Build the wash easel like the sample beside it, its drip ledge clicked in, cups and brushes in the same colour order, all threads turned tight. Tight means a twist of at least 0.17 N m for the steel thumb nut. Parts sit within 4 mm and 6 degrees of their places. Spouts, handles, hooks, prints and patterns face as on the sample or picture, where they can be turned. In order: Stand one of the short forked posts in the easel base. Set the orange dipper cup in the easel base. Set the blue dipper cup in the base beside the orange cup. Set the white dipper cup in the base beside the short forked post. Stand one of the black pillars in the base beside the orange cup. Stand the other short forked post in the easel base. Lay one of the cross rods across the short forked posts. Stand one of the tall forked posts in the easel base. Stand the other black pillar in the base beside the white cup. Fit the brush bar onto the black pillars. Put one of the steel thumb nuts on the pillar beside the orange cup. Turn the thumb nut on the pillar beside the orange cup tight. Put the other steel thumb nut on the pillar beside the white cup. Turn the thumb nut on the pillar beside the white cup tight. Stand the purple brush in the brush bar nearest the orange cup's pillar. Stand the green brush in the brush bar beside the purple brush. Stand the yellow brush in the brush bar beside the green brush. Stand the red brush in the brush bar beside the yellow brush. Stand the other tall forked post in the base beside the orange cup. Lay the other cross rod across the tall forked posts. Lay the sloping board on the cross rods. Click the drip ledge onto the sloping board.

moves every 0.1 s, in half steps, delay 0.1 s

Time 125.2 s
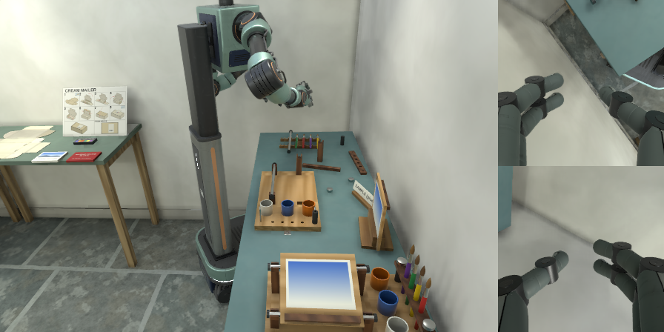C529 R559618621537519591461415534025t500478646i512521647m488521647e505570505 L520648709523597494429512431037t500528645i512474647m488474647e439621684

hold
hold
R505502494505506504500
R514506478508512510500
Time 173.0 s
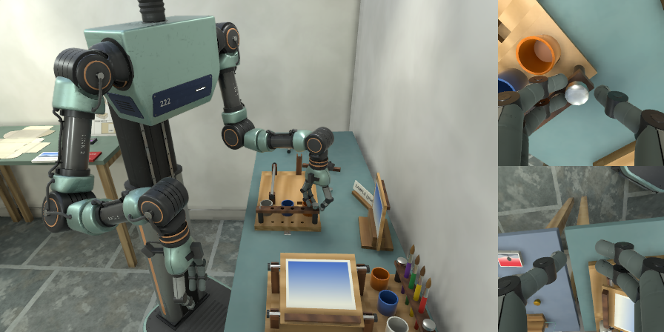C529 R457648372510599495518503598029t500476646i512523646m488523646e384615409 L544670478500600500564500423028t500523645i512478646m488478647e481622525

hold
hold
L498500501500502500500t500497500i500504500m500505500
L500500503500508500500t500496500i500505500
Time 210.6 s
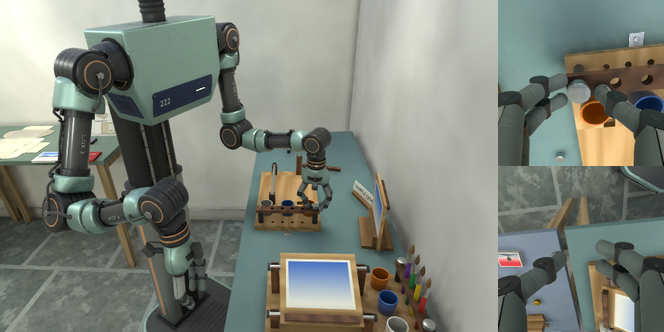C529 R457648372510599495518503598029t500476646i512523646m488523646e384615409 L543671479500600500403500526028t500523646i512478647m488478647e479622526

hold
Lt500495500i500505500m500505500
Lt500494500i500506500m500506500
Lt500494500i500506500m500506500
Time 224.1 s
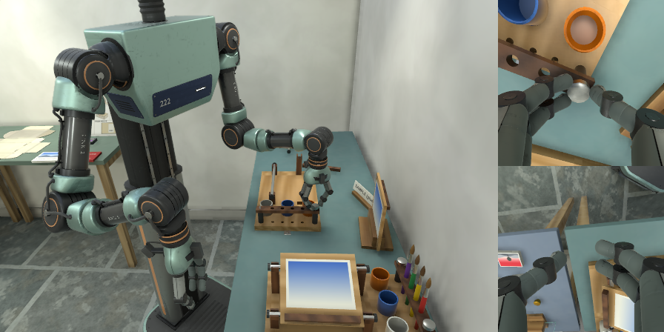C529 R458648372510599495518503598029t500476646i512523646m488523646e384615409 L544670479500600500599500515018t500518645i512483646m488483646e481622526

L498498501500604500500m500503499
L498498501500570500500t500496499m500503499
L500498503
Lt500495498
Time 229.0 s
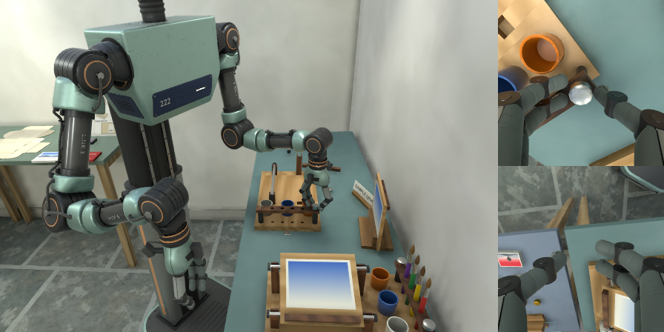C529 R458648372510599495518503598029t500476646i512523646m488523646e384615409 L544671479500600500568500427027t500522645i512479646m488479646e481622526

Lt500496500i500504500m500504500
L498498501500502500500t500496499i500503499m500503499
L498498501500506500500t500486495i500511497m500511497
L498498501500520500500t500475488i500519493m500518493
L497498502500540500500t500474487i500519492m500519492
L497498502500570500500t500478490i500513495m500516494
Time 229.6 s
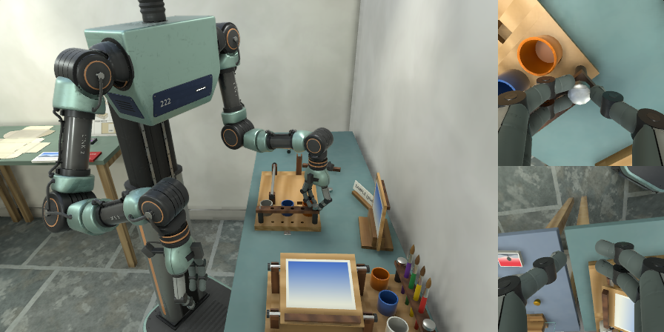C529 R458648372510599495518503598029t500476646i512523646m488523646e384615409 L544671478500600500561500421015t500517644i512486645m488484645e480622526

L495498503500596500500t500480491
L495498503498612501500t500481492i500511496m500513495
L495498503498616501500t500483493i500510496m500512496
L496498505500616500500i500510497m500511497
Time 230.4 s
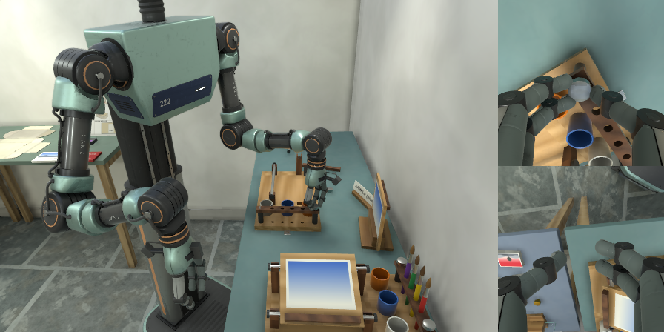C529 R457648372510599495518503598029t500476646i512523646m488523646e384615409 L543671479500600500429500430015t500517644i512482646m488488645e480622526

L504498502497616500500t500491497m500498500
L504498499497614500500i500510497m500496501
L502498499497614500500t500493498m500494502
L500496497500614500500m500492503
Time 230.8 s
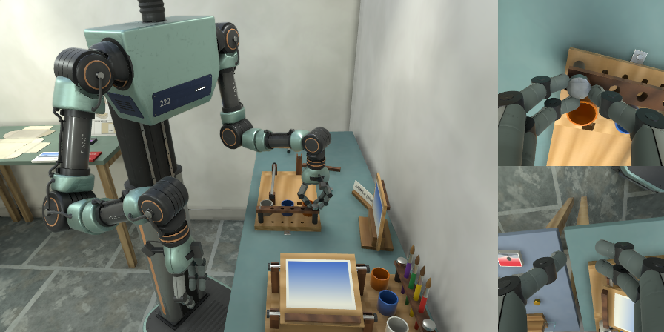C529 R458648372510599495518503598029t500476646i512523646m488523646e384615409 L543671480500600500400500502013t500516644i512480647m488492643e480622527

L500496497500610500500t500495499i500510497
L499498496498572501500t500497499i500510497m500492503
L498498497t500498499i500509497
Lt500499500i500508498m500493502
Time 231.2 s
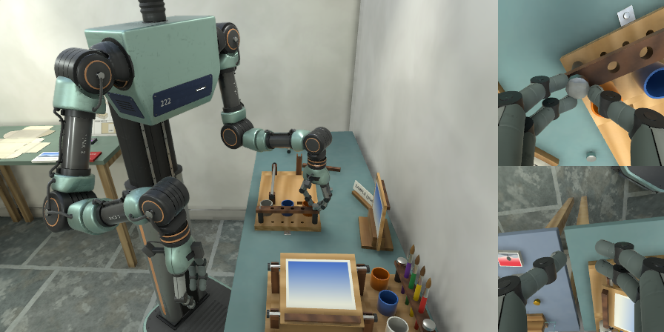C529 R458648372510599495518503598029t500476646i512523646m488523646e384615409 L544671480500600500419500559015t500515645i512479647m488489645e480622527

Lt500501500i500507498
Li500505499m500495501
Lt500499500i500501500m500502500
L496498501500494500500t500499500i500498500m500504499
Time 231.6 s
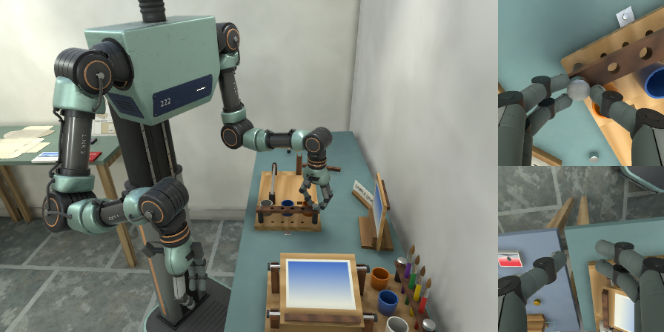C529 R458648372510599495518503598029t500476645i512523646m488523646e384615409 L543671479500600500420500559019t500517645i512480647m488483646e480622527

L497498502500480500500t500501500i500496500m500502499
L498500501500464500500t500503500i500495500m500500499
L497500500500452500500i500497500
L497498500500448500500i500501500
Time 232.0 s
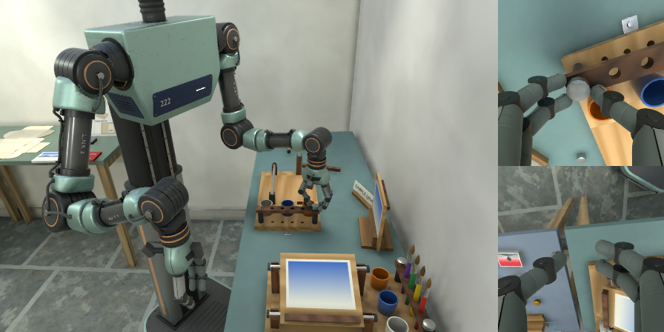C529 R458648372510599495518503598029t500476645i512523646m488523646e384615409 L543671479500600500413500549021t500518645i512477647m488484646e480622527

L498498501500464500500m500501499
Lm500502499
hold
Lm500502499
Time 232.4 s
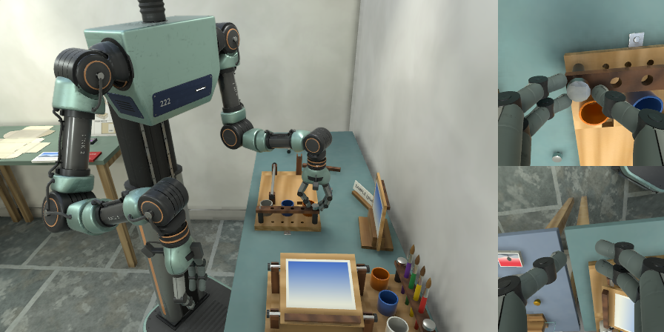C529 R457648372510599495518503598029t500476646i512523646m488523646e384615409 L543671479499600500403499525023t500520645i512477647m488483645e480622526

Lt500497500i500505500m500502501
Lt500496500
Lt500496500i500506500m500497501
Lt500501500i500501499m500499500
Lt500488495i500510496m500509497
Lt500477489i500519492m500519493
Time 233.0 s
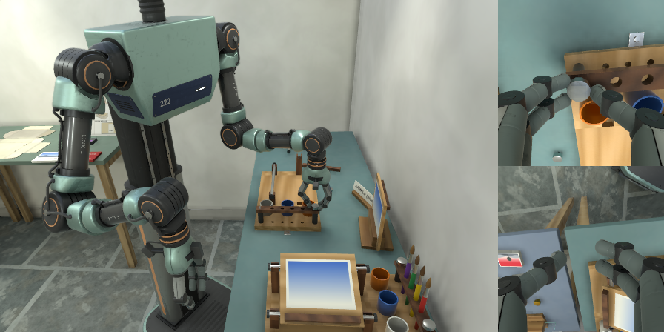C529 R457648372510599495518503598029t500476646i512523646m488523646e384615409 L543671479500600500403499525019t500518646i512481647m488482646e480622526

Lt500479490i500518493m500516494
Li500518493
Lt500477488i500520492m500516493
hold
Lt500476487i500521491m500517492
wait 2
L498496501499528498500t500474485i500524489m500519491
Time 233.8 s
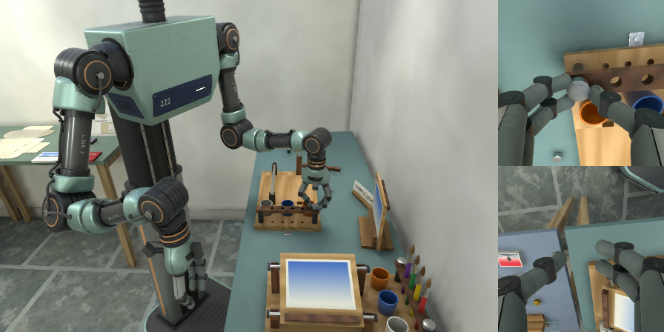C529 R458648372510599495518503598029t500476646i512523646m488523646e384615409 L543671479500600500403500526014t500515644i512482646m488487645e480622526

L500496503499558498500t500472484i500525489m500520491
L500496503500574500500
L498496501500572500500t500471483i500527487m500521490
L498496501500564500500i500529487
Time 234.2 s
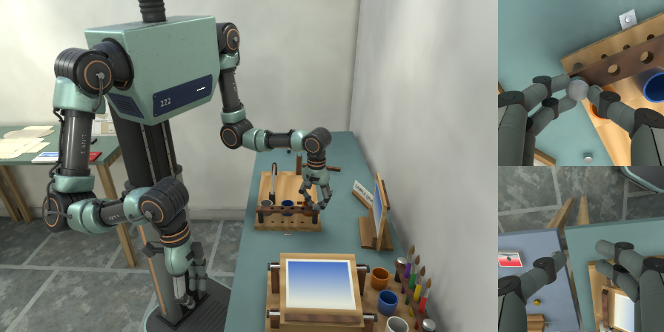C529 R458648372510599495518503598029t500476646i512523646m488523646e384615409 L543671480500600500420500560012t500514644i512481647m488489645e480622527

L496496498498554501500i500530486m500517492
L493496497498534501500i500531485m500514493
L493496497
L493494497500504500500
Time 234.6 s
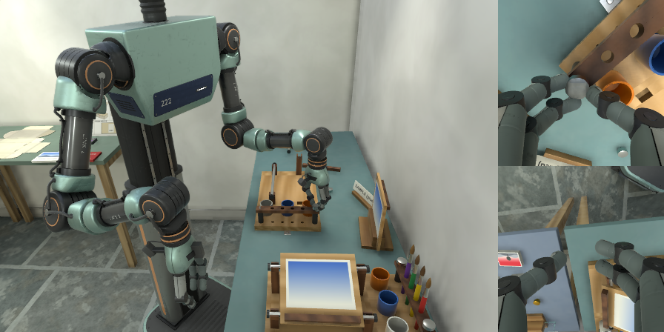C529 R458648372510599495518504598029t500476646i512523646m488523646e384615409 L544671480500600500441500580010t500513643i512480647m488493643e480622527

Lt500472484i500533484m500511494
hold
Lt500478489i500526489m500508496
Lt500492497i500509497m500503499
Lt500501500i500499500m500499500
L492496496t500502500i500498500m500498500
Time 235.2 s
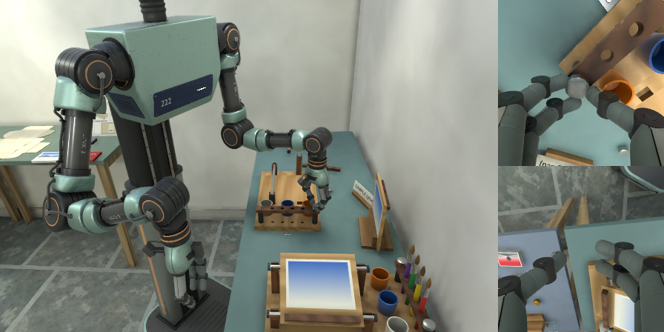C529 R458648372510599495518504598029t500476646i512523646m488523646e384615409 L544671480501600500442500581010t500513643i512480647m488494643e480622527

Lt500503500i500498500m500498500
Lt500503499i500497499m500497499
hold
Lt500501500i500499500
Li500502500m500498499
hold
L492494496t500499500m500498500
L492484496
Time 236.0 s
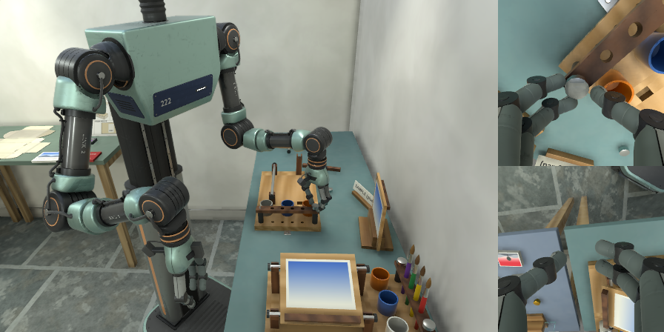C529 R458648372510599495518504598029t500476646i512523646m488523646e384615409 L544671480500600500442500582019t500518644i512476647m488489643e480622527

L492472496
L493466497i500501500m500499500
L496470501
L498482501t500502501m500495501
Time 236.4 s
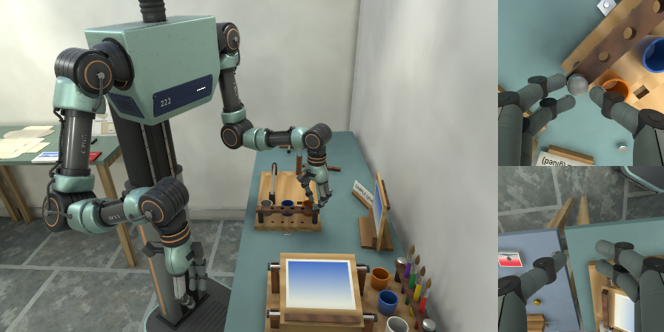C529 R458648372510599495518503598029t500476646i512523646m488523646e384615409 L543667479500600500442500582019t500518644i512477647m488487644e480622526

Lt500504501m500493502
L500498503t500504501i500501500m500493502
Lt500503501m500495502
L500496507500498500500t500500501i500504500m500500501
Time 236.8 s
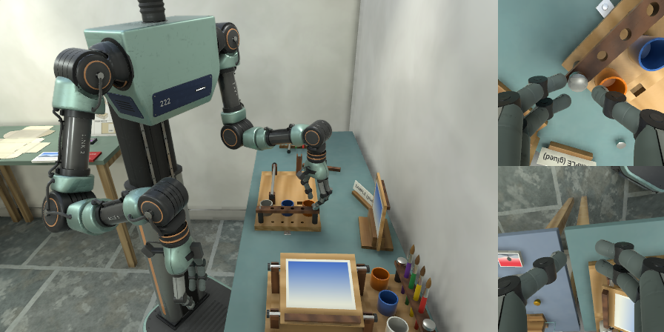C529 R457648372510599495518503598029t500476646i512523646m488523646e384615409 L543665479500600500442500582023t500520644i512477647m488482645e480622526

L508490529499488498500t500495499i500505499m500504500
L518480553498476497500t500499501i500502500m500501501
L527472579495468493500t500493498i500507498m500506499
L533468594495464493500t500501501i500500501m500499500
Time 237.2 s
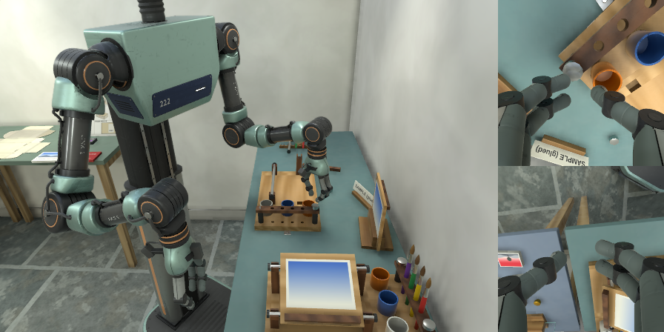C529 R457648372510599495518503598029t500476646i512523646m488523646e384615409 L545663484501600499436501577020t500519645i512481646m488482646e482622532

L534466599494466492500i500499500
L534464599494470492500i500497501
L532464593495474493500
L530466587495478493500t500501500
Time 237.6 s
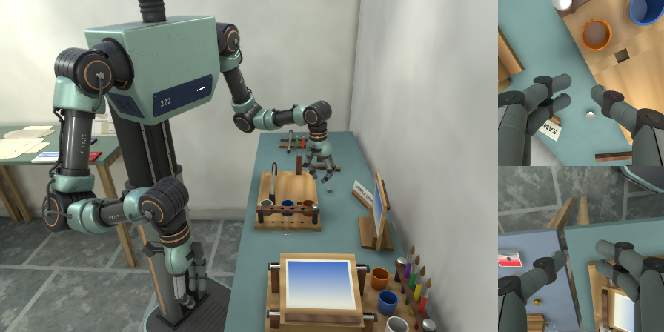C529 R458648372510599495518503598029t500476645i512523646m488523646e384615409 L552657503508600497420508559021t500519646i512482646m488482646e492616560

L526470577494480495500
L524474571494482495500
L520476562495486496500
L515480548498490497500
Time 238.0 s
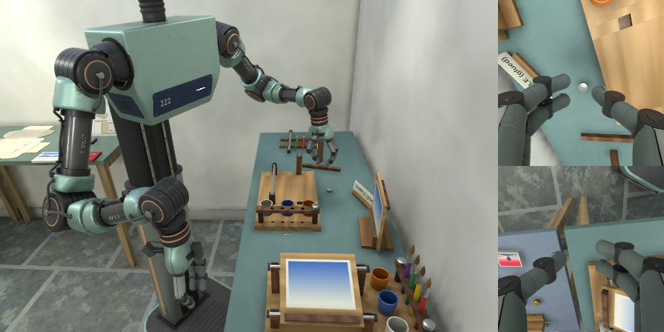C529 R458648372510599495518503598029t500476646i512523646m488523646e384615409 L558651520512599494412514546022t500520646i512481647m488481646e505594588

L511484532499492498500
L504492517
hold
hold
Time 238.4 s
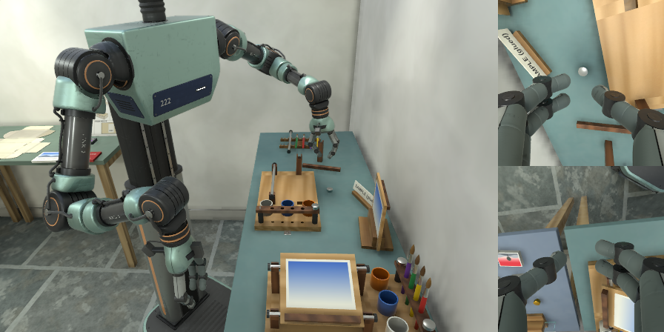C529 R458648372510599495518503598029t500476646i512523646m488523646e384615409 L561648527514599494410515541022t500520646i512481647m488481646e513574597

hold
B500501502
B499504508
B498510519
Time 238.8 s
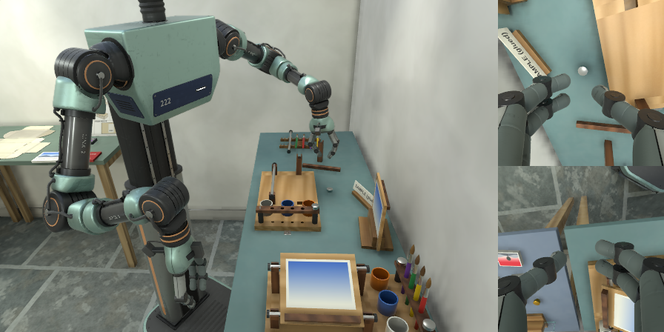C529 R458648372510599495517503598029t500476646i512523646m488523646e384615409 L561648527514599494410515541022t500520646i512481647m488481646e513573598

L500498503 B497516532
B497522543
B495528553
B494533563
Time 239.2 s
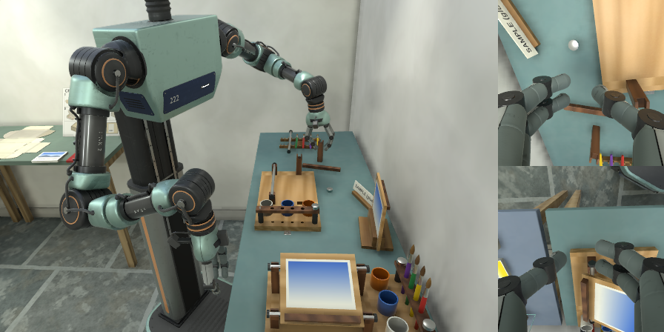C529 R473648382511599496508503600029t500476646i512523646m488523646e394615411 L560648546515599495406515532022t500520646i512481647m488481646e507573610

B493536570
B492538577
B491541581
B491542584
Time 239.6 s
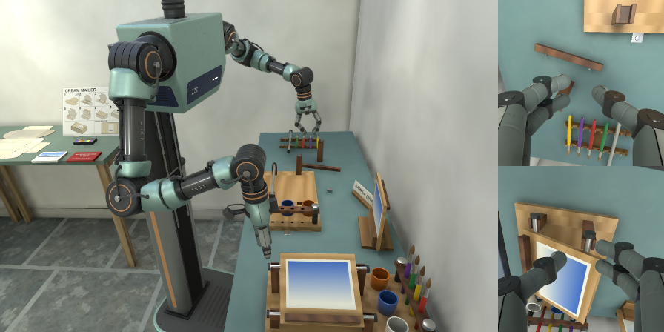C529 R502648409511599498487503599029t500476646i512523646m488523646e417615421 L554648588515599498402515512022t500520646i512481647m488481646e490573637

B491541582
B491541581
B492539577
B493536573
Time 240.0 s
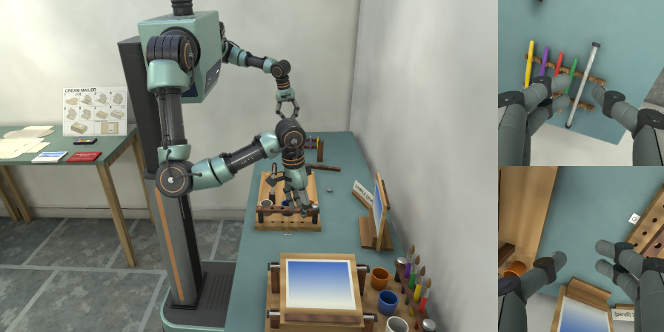C529 R527648447511599500464504593029t500476646i512523646m488523646e442615438 L536648633515599502402515489022t500520646i512481647m488481646e462573665

B493533567
B494529558
B495525548
B497519537
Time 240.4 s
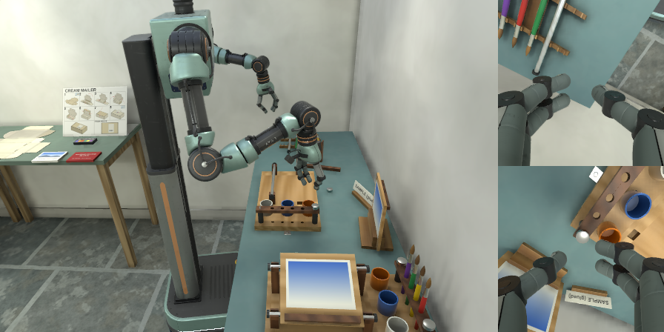C529 R539648476511599502449504586029t500476646i512523646m488523646e459615456 L517648661515599504405515473022t500520646i512481647m488481646e434573683

B498513525
B499506513
hold
hold
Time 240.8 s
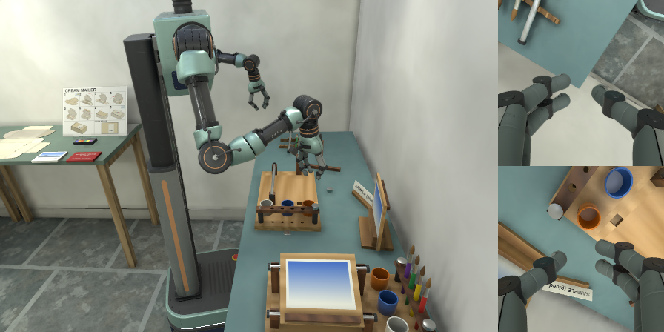C529 R543648491511599503443504582029t500476646i512523646m488523646e465615464 L506648673514599505408515465022t500520646i512481647m488481646e422574688

hold
hold
hold
R512514524500502502500
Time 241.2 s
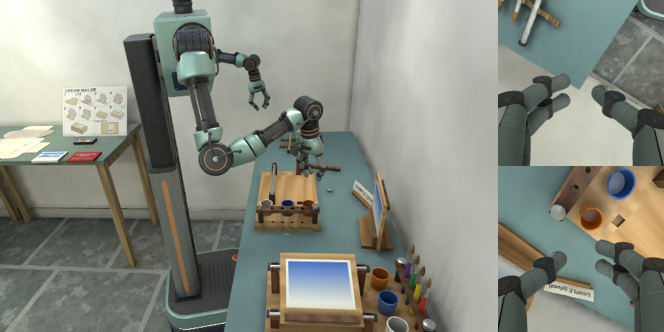C529 R543648490511599503443503582029t500476646i512523646m488523646e465615464 L506648672514599506407515465022t500520646i512481647m488481646e422574688

R527532547499504504500
R539548569499504504500
R547554581497502506500
R548556587497496506500
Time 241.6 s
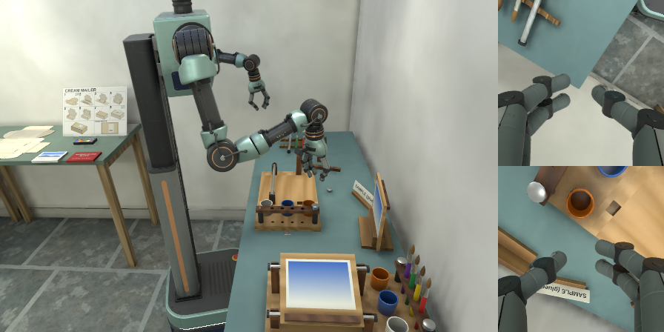C529 R549655500508600503444502583029t500476646i512523646m488523646e469620481 L506648672514599505407515465022t500520646i512481647m488481646e422574688

R548558589497490506500
R547558585497484504500
R547558583497480504500
R547562581501474504500
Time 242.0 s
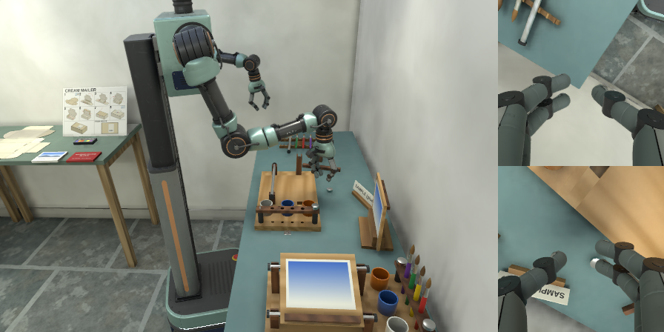C529 R559667519503600501438501578029t500476645i512523646m488523646e478619504 L506648673514599505407515465022t500520646i512481647m488481646e422573688

R544564576503472505500
R532564552500474502500
R516556527496480501500
R502536511496488499500
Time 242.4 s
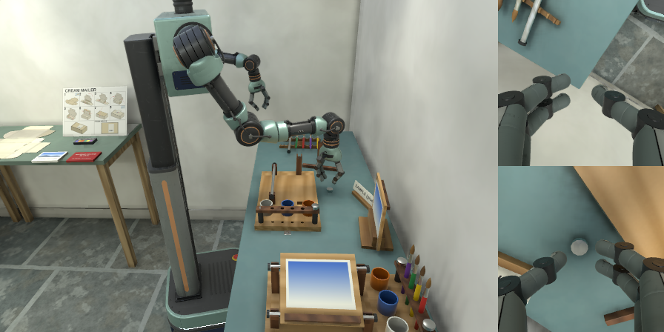C529 R567679532500600501426499567029t500476646i512523646m488523646e489613514 L506648673514599505407515465022t500520646i512481647m488481646e422573688

R498512502
hold
R499498496
R501500496
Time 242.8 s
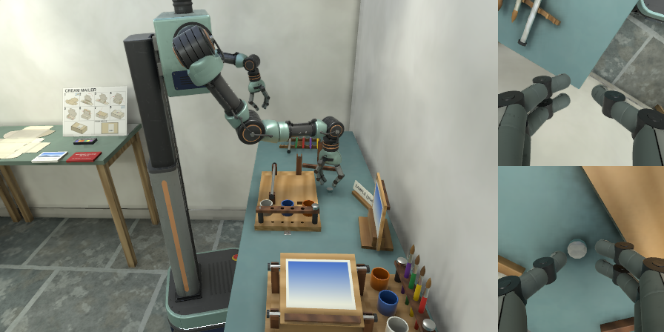C529 R567684533500600500422500563029t500476645i512523646m488523646e491612516 L506648672514599505407515465022t500520646i512481647m488481646e422573688

R507512495
R510526491
R507534493
R503532494
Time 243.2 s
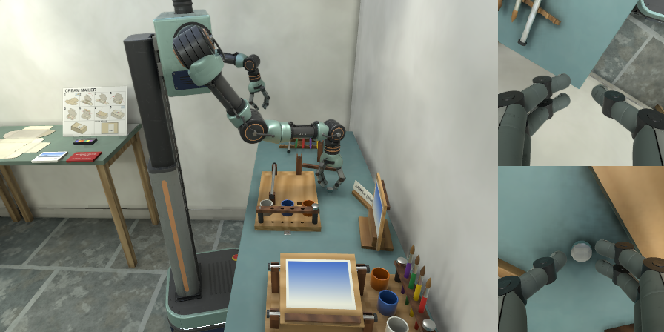C529 R569688532500600499422500563029t500476646i512523646m488523646e493611515 L506648673514599505407515465022t500520646i512481647m488481646e422573688

R498520498
hold
hold
hold
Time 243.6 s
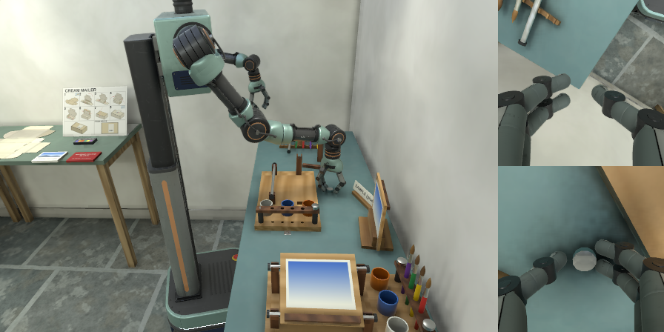C529 R569691532500600500422500563029t500476646i512523646m488523646e495610514 L506648673514599505407515465022t500520646i512481647m488481646e422573688

hold
hold
hold
R499498496
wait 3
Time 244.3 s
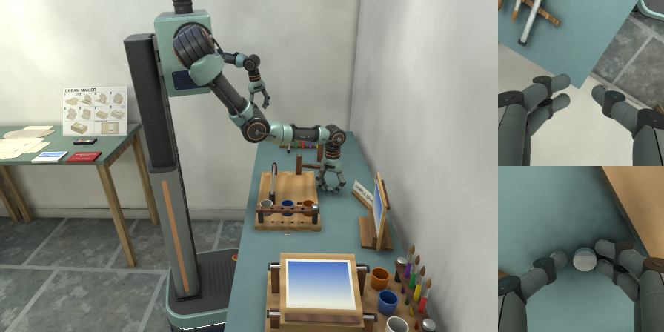C529 R569691532500600500422500563029t500476645i512523646m488523646e495610514 L506648673514599505407515465022t500520646i512481647m488481646e422573688

Rt500505500i500496500m500496500
hold
Rt500505500i500496500m500496500
Rt500505500i500496500m500495500
Rt500505500i500496500
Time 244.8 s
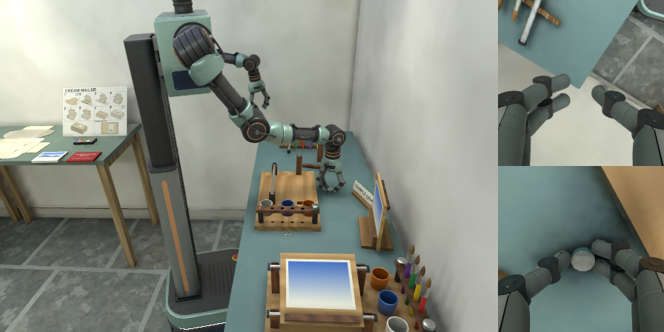C529 R569691532500600500422500563021t500481646i512519646m488519646e495610514 L506648673514599505407515465022t500520646i512481647m488481646e422573688

Rt500500499i500496500m500501500
Rt500499500i500496501m500501500
Rt500505499i500499500m500496499
Rt500510497i500497498m500493498
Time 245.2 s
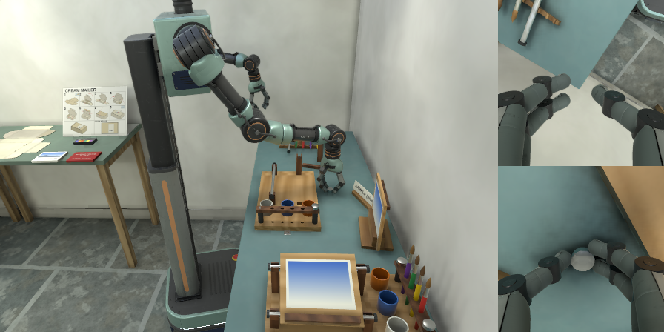C529 R569691532500600500422500563019t500481646i512515647m488519647e495610514 L506648673514599505407515465022t500520646i512481647m488481646e422573688

Rt500509497i500498498
Rt500508497i500496498
Ri500495498m500493498
hold
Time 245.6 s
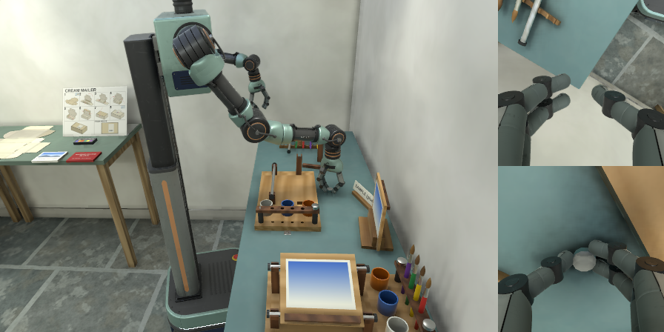C529 R569691532500600500422500563016t500484645i512516646m488519647e495610514 L506648673514599505407515465022t500520646i512481647m488481646e422573688

Rm500492498
Rt500508497
R493486495500502500500
R486462489500506500500
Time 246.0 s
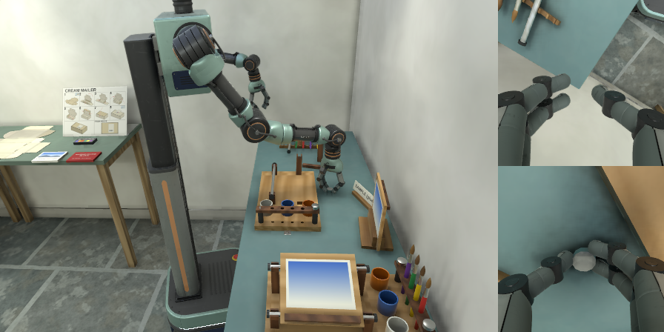C529 R569691532500600500422500563016t500484645i512516646m488518647e495610514 L506648673514599505407515465022t500520646i512481647m488481646e422573688

R471442481500508500500
R453426468502508500500t500509497m500492497
R438422459502508500500t500510496i500494498m500491497
R431422452500506500500t500511496m500490497
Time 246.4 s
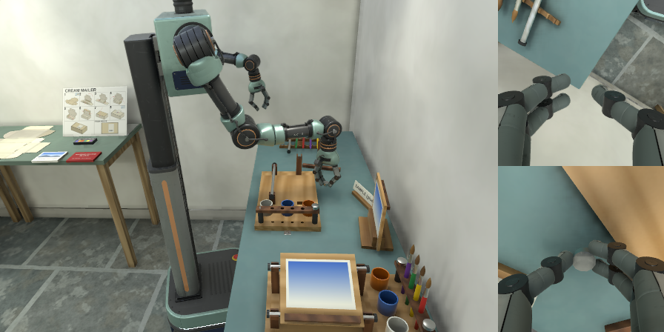C529 R563679528500600500426500567016t500484645i512516646m488518647e486615513 L506648673514599505407515465022t500520646i512481647m488481646e422573688

R427428449
R424438445500498502500
R417450441500492502500t500510496
R413464439500486502500
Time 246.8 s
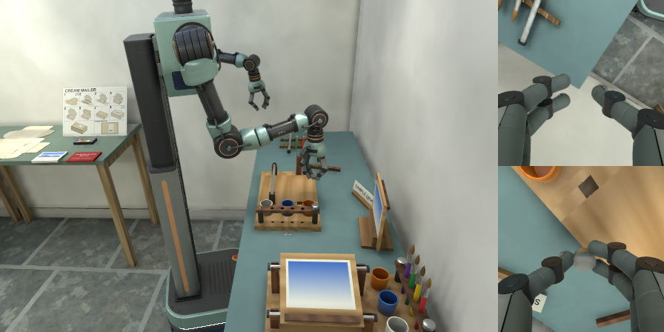C529 R548665518501600500427500568015t500485645i512515646m488518647e471621507 L506648673514599505407515465022t500520646i512481647m488481646e422573688

R405476435500484502500
R406488433500480500500
R404496433500476500500
R406500433500474500500
